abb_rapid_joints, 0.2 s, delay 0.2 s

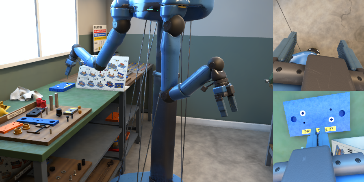R joints 87 34 79 14 -93 -33, 164 -824 978, 25 -31 -92, -78 -63 0, 7. L joints 95 -7 140 0 -110 0, 50 554 998, -4 39 -92, 100 9 0, 94. Torso joints 712. Base. Camera 1129 1133 1376, -64 -73 -24, -75 66 2
T_ROB_R: MoveAbsJ [87.1,34.0,78.7,13.6,-93.4,-33.1], vmax, fine, tool0;
T_ROB_R: g_MoveTo 6.6;
T_ROB_L: MoveAbsJ [95.1,-6.5,140.0,-0.1,-110.2,-0.3], vmax, fine, tool0;
T_ROB_L: g_MoveTo 94.0;
Set_torso [711.6];
Set_base [0.0,0.0,0.0];

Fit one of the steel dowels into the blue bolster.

T_ROB_R: MoveAbsJ [88.7,40.0,61.2,13.6,-81.1,-34.2], vmax, fine, tool0;
T_ROB_R: g_MoveTo 0.1;
T_ROB_L: MoveAbsJ [95.0,-6.5,139.9,-0.1,-110.1,-0.2], vmax, fine, tool0;
Set_base [0.1,0.0,0.0];
